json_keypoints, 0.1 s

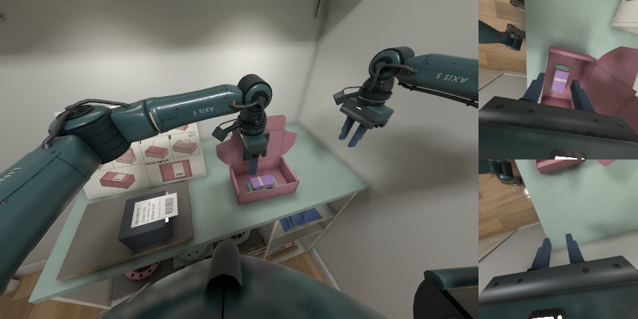R 499 -374 201, 0 0 -100, 98 19 0, 30. L 450 -58 163, 1 1 -100, 98 19 1, 51. Base. Camera 112 -6 495, 73 -5 -68, -7 -100 0
{"right": {"points": [498.8, -373.8, 321.3, 474.4, -378.6, 201.3, 523.1, -369.0, 201.3]}, "left": {"points": [448.3, -58.1, 282.6, 485.0, -50.9, 163.1, 414.9, -64.2, 162.1]}, "base": [0.0, 0.0, 0.000]}

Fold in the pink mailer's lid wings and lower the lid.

{"left": {"points": [438.8, -22.6, 303.6, 473.0, -15.4, 183.8, 405.8, -28.1, 183.4]}, "base": [-0.1, -0.1, 0.000]}
